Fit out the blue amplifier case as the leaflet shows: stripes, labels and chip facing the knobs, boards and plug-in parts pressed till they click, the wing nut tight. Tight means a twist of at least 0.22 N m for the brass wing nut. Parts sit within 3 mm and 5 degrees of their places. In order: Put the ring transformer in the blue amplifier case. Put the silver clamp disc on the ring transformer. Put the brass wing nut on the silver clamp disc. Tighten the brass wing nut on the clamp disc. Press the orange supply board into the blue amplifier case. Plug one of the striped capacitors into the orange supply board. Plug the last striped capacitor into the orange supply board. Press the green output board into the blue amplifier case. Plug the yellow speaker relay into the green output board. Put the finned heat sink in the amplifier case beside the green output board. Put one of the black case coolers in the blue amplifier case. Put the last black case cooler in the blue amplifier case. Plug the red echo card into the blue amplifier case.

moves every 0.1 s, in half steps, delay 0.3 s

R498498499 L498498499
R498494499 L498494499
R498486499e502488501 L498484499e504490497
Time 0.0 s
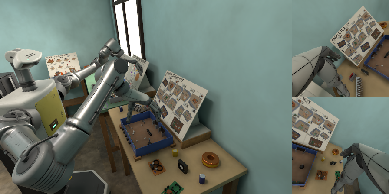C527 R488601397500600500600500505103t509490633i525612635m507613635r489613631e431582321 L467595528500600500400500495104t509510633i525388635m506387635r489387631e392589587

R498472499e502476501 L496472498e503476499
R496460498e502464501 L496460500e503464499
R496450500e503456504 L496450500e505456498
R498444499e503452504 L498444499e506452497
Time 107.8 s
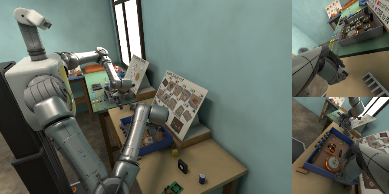C527 R498650423501600502478498597020t514525634i516576635m507547580r489544571e461626329 L435658538501600500580500440016t516467634i525435636m506435635r489456565e403567574

R580500420500512500500 L543476414499418502500t503470488
R580500420497514501500 L550492400499406502500t503470488r500499499
R580498420497514501500 L550498395499402502500t503470488r500499499e550514474
R578496419498512499500 L547500396498402499500t503470488e540514476
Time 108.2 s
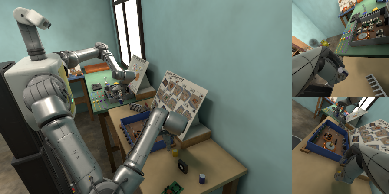C527 R515650405501600502486498599020t514525634i516576635m507547580r489544571e461619321 L439645529501600500594499465016t516467634i526435636m506435635r489455561e406558573

R577498421498512499500 L547498396498402499500t503470488
R577500423498512499500 L549498397496400498500t503470488
R576502424498514499500 L549500397496400498500t503470488
R557522442498510499500 L551500398496402498500t503470488e508518493
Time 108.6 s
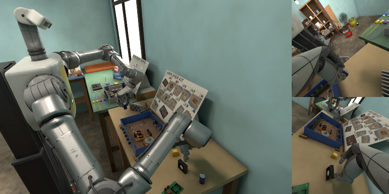C527 R532650388500600501496499600020t514525634i516576635m507547580r489544571e464613317 L450644508500600502594499534016t516467634i526435636m506435635r489454560e417561568

R535546464 L549498397496402498500t503470488e511508492
R515540485 L547498401497404496500t503470488
R502516496 L546498404497406496500t503470488
L542498407496412495500t503470488e514546482
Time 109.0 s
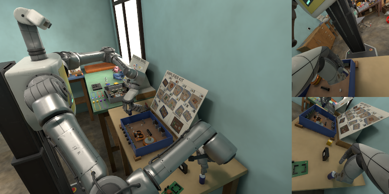C527 R546653374499600501503499600020t514525634i516576635m507547580r489544571e468609317 L461644486499600502549498587016t516467634i526435636m506435635r489454560e420565565

R495498502498502499500 L539498408496414495500t503470488e503602477
L537504411496416495500t503470488e502632462
L535516419496422495500t503470488e504638445
L529534436497438494500t502470488e501624442
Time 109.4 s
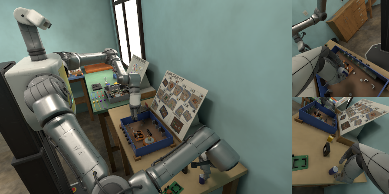C527 R548657373500600500503500600020t514525634i516576635m507547580r489544571e468610319 L470644466498600503485497599016t516467634i526435636m506435635r489454560e424568562

L514558464498466495500t502470488
L502562488t502470488m500514494
L498538499t502470488
Lt502470488m499514494
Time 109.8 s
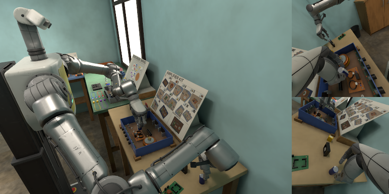C527 R548658373500600500504500600020t514525634i516576635m507547580r489544571e468610319 L477649451499600500440499580016t516467634i526435636m506435635r489454560e425594552

Lt502470488
Lt502470488
Lt502470488
Lt502470488i497517493
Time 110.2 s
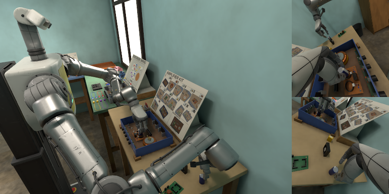C527 R548657373500600500504500600020t514525634i516576635m507547580r489544571e468610319 L478656450500600500439499579016t516467634i526435636m507435635r489454560e423601549

R497496505 Lt502470488
Lt502470488
R496496503 Lt502470488
Lt502470488
Lt502470488
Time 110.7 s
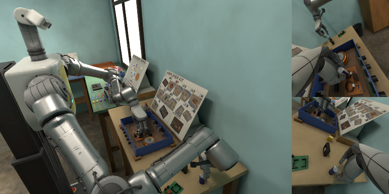C527 R548657373500600500504500600020t514525634i516576635m507547580r489544571e468610319 L478656450500600500439500579015t516467634i526435636m506436635r489454560e423602549

Lt502470488
Rt500497501i500504501m499500503 Lt502470488
Rt498488502i502512502m499501517 Lt502470488
Rt496476501i505526501m498520542 Lt502470488
Rt495471499i507529499m499553550 Lt502470488
Rt496476497i506519499m501557536 Lt502470488
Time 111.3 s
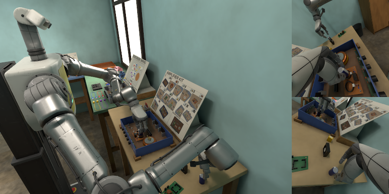C527 R547657373500600500504500600023t514524635i516579636m507547582r489544571e468610319 L478656450500600500439500579015t516467634i526435636m506436635r489454560e423602549

Ri505511498m502540513 Lt502470488
Rm501521501 Lt502470488
Lt502470488
Rt500503501i500501500m500501499 Lt502470489
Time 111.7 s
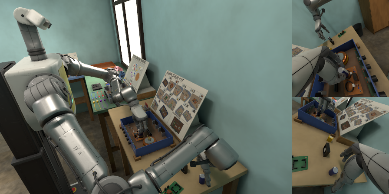C527 R547657373500600500504500600096t509492634i524609636m506599636r489544571e468610319 L478656450500600500439500579015t516467634i526435636m506436635r489454560e423602549

Rt501507501i500496500m500493499 L497502501497502501500t502470489
Rt501510501i500492501m500490500 L496508503494504499500t502470488
Rt502510500i500491500m500489500 L496514503495504497500t502470488
Rt502509500i500490500m500489500 L496518503t502470488i497517493
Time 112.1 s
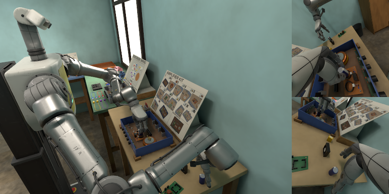C527 R547657373500600500504500600103t509491633i526612635m506610636r489544571e468610319 L478656450500600500439500579015t516467634i526435636m506436635r489454560e423602549

Rt502509500i500490500m500489500 L496518503t501470488
Rt502510500i500490500m500489500 L497516501t501470488
Rt502510500i500490500m500489500 L497516501t501470488
Rt502510500i500489500m500495500 L497518501t501470488
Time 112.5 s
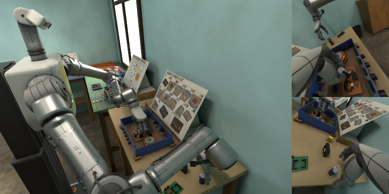C527 R547657373500600500504500600077t511504634i526599636m506596635r489544571e468610319 L478659450501600497441503580015t516467634i526436635m506436635r489454560e421603550

Rt500503500i500496500m500496500 L497514501t501470488
Rt500503500i500496500 Lt501470488
Rt500499500i500499500 Lt501470488
Rt500510499i500494499m500495499r500500499 Lt501470488
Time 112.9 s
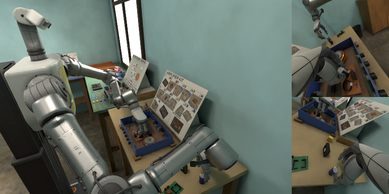C527 R547657373500600500504500600053t513516634i526586636m506585635r489544571e468610319 L478661450501600497441503580015t516468634i527436635m506436635r489454560e420604549

R499500502t500501500i500498500m500498500r500500501 Lt501474491i496514495m500511495
R497516501500502500500t501503500i500496500m500496500r500500501 L497506501t500489497i498506498m500505498
R498538499501504498500t500503500i500496500m500496500 L497500501t500501500i501500500m500500501
R498540499501504498500i500495500m500495500 L497500501i501500500m500499500
R497526501t501504500i500495500m500495500r500500499 Li500499500
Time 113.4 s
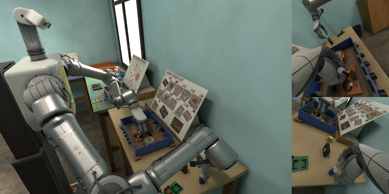C527 R547657373500600500504500600043t514521634i526581635m506580635r489544571e468610319 L478661450501600497441503580015t516468634i526436635m506436635r489454560e420605549

R497508501t501504500i500495500m500495500 Lt500500499m500499500
Ri500495500m500495500 Lt500501500i500498500m500498500
R497498501t501504500i500495500m500495500 L497498501t499505500i500493500m500492500r500501502
Rt501504500i500495500m501495500 Lt499508500i500487499m500487499r500501506
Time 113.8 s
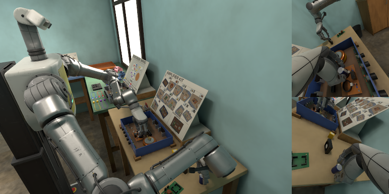C527 R548665373500600501506499600036t514524634i526577635m506575635r489544572e467613320 L478661450501600497441502580019t515470634i527435636m506435635r489454560e420604549

Ri500495500m501495500 Lt498509501i499487500m501486500r500501507
Rt501504500i500495500m500495500 Lt498509500i499489500m501489500r500501506
Rt501504500i500495500m500495500 L497490501t499505500r500501505
Rt500499500i500494500m500499500 L497478501r500501504
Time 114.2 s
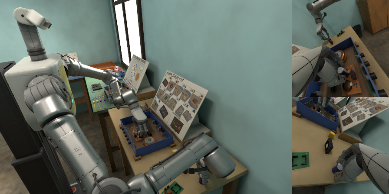C527 R548665373500600501506499600025t515528634i526570635m507569635r489544571e467613320 L478661450501600497441502580031t514475634i527427635m506427635r489455562e420604549

Rt501509498i499495498m500496498 L497454505
Rt502521493i498491496m499491495r500500497 L496430512500498500500
Rt503527491i498490496m499489495 L492436541502476505500
R497496501t502522493i498491496m499491496r500500497 L488460575504448509500
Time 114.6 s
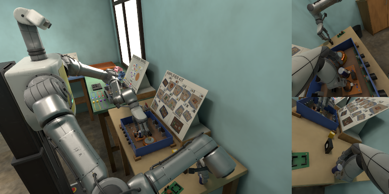C527 R547665373500600501506499600019t515530634i526566636m507565636r489544571e467613320 L477659450501600497441503580050t513482634i526417635m507416635r489456570e421603550

R496486503t502521493i498489496m500490496r500500497 L484482600505432512500
R496474503t502521493r500500497 L482494608507428513500
R497448501t502522493i498488496r500500497 L483500611507426513500e446504530
R497422501t502522493r500501497 L483502611508426511500e449500528
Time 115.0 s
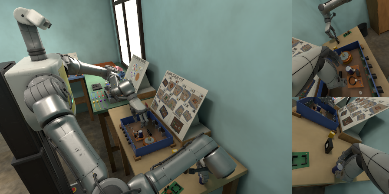C527 R548665373500600501506499600016t516532633i526565635m506564635r489544568e467613320 L476648459498600498427499569050t513483634i526416635m507416635r489456571e417599555

R485414515500494500500t502524492i498487496m499488495r500501497 L482500612507426513500e453496525
R468422535499486502500t502527490i498486495m499487494r500501497 L482500612505428512500e456494524
R449448559499476502500t503529489i497484494m499486493 L481502614502428513500e456490524
R433478576500468500500t503529489i497485494r500501498 L481502614498428512500
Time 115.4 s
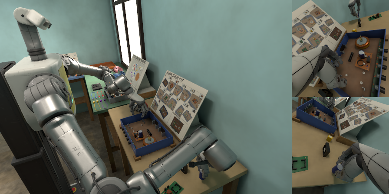C527 R547655373501600500506500600016t516532634i526565635m507564635r489544564e467610318 L473647481490599499403490522050t513483634i526416635m507416635r489456571e405600563

R424496585502464501500t503529489 L481502614495426513500
R422498588501462503500t503529489r500502499e512524533 L481500614496426512500
R421498590499462502500t503529489 L481502614496426512500
R423498591500464500500t503529489 L481504614495426513500
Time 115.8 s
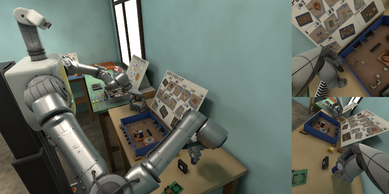C527 R538644384501600500491500600015t516533634i526565635m508564635r489545561e469608317 L470647505483598491406481471050t513483634i526416635m507416635r489456571e394598568

R422500588502464501500t503529489 L484520591496442512500e476492508
R422498588502464501500t503529489 L486540561499464506500e484504501
R423500586502464501500t503529489 L492536532501482503500
R423500586501462503500t503529489
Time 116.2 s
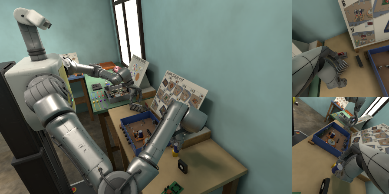C527 R522644403501600499465501594015t516532634i526565635m508564635r489547560e471612324 L466647528483596477436471429050t513483634i526416635m507416635r489456571e384595572

R423498586501462503500t503529489
R423498586502464501500t503529489
R423498586500464500500t503529489e520520583
R423498586500464500500t503529489e521518590
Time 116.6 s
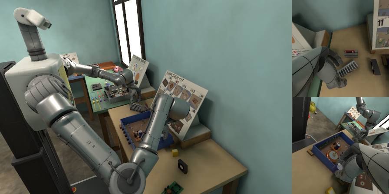C527 R506645421500600500441500581015t516532634i526565635m508564635r489547560e476616334 L465653536484595473450469419050t513483634i526416635m507416635r489456571e381596573

R423496586502464501500t503529489e520514592
R424498585502464501500t503529489e516512594
R430510578502466501500t503529489
R436524570502470501500t503529489
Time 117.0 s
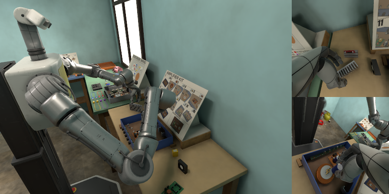C527 R491645440501600500421501562015t516532634i526565635m508564635r489547560e481619351 L465653536484595473450469419050t513483634i526416635m507416635r489456571e381596573

R458546546500482500500t503529489
R482562518500492500500t503529489
R496550500t503529489
Rt503529489
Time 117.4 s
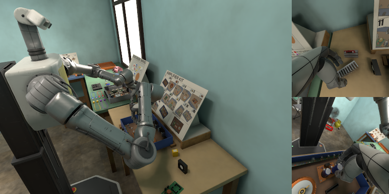C527 R476647457500600500409500541015t516532634i526565635m508564635r489547560e483622370 L465653536484595473450469419050t513483634i526416635m507416635r489456571e382596573

Rt503529489
R499498497t503529489
Rt503529489
Rt503529489
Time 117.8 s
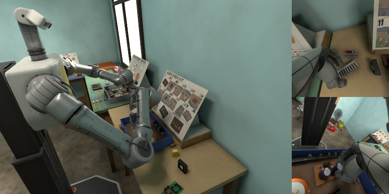C527 R474657460500600500407500537015t516532634i526565635m508564635r489547560e480625372 L465653536484595473450469419050t513483634i526416635m507416635r489456571e382596573

R500498496t503529489
R501500494t503529489
Rt503529489 L500498496
Rt503529489
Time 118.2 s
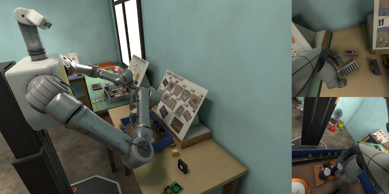C527 R474657460500600500407500537015t516532634i526565635m508564635r489547560e480625372 L465653536484595473450469419050t513483634i526416635m507416635r489456571e381596573

Rt503529489 L499498497
Rt503529489
R498500499502500501500t503529489
R498504499504498500500t503529489
R498508499506496501500t503529489
R498514499t503529489
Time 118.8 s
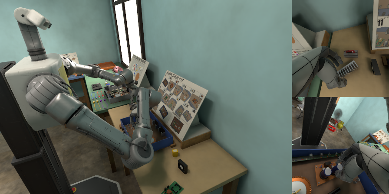C527 R474657459500600500407500537015t516532634i526565635m508564635r489547560e480625371 L465653536484595473450469419050t513483634i526416635m507416635r489456571e382596573

R498516499t503529489
R499516497t503529489
R499514497t503529489
R499516497t503529489
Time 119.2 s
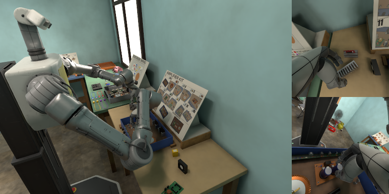C527 R474659460499600503407498536015t516532634i526565635m508564635r489547560e479626371 L465653536484595473450469419050t513483634i526416635m507416635r489456571e382596573

R499514497t503529489
R499510497t503529489
Rt503529489
Rt503529489
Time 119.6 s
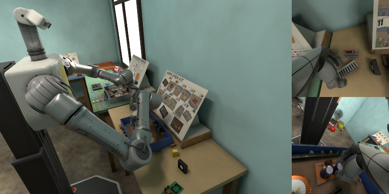C527 R474661460499600503407498536015t516532634i526565635m508564635r489547560e479627370 L465653536484595473450469419050t513483634i526416635m507416635r489456571e382596572

Rt503529489m498487494
R499508497t502518494i498491497m499492496
R499502497t500503500i500498500m500499500
R499498497t500499500i500501500m501500500
R499498497m501501500
Rt500500499
Rt500499500i500501500m500501500
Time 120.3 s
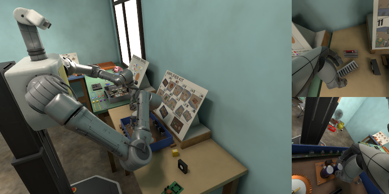C527 R474661460499600503407498536017t515531634i527566635m507565635r489547560e479627370 L465653536484595473450469419050t513483634i526416635m507416635r489456571e382596572

Rt499496500i500504500m500504500
Rt499492500i500510500m499511500r500498504
R498494499t499493500i499510500m499513500r500499505
R498484499t499497500i499506500m499507500r500499506
R501468494500498500500t500501500r500499506
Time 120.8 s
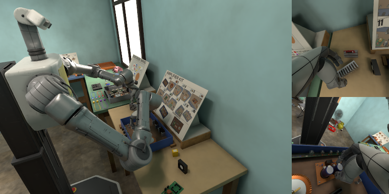C527 R474661460499600503407498536024t515528634i527569635m508568635r489547560e479627370 L465653536484595473450469419050t513483634i526416635m507416635r489456571e382596573

R506448480500496500500r500499505
R513442462500490500500r500498504
R525460430500478500500e537450451
R534484405500470500500e541436431
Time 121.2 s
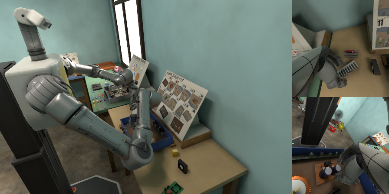C527 R474656459499600503406498535037t514524634i526577635m507578635r489545568e480625370 L465653536484595473450469419050t513483634i526416635m507416635r489456571e382596573

R538496393497468501500e537428420
R538498393497468501500e535420424
R539498394497468501500e524426429
R539498394497468501500e519424433
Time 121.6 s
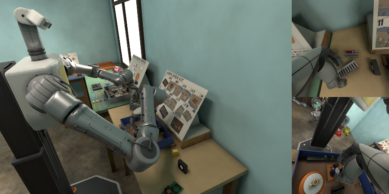C527 R480650444500600503402499519036t514524634i526577635m507577635r489543571e486616360 L465653536484595473450469419050t513483634i526416635m507416635r489456571e382596573

R538500393497468501500e512430438
R539500392498468499500e508428441 L498498499
R538500393498468499500e502434445
R538498393498468499500e501428451
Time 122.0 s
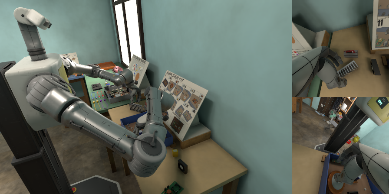C527 R488649422499600502400499496036t514524634i526577635m507577635r489543571e491600344 L465653536484595473450469419050t513483634i526416635m507416635r489456571e382596573

R539498394498468499500e495434453
R539498394498468499500e493438458
R537500395498468499500e489446460
R538498393498468499500e484458462
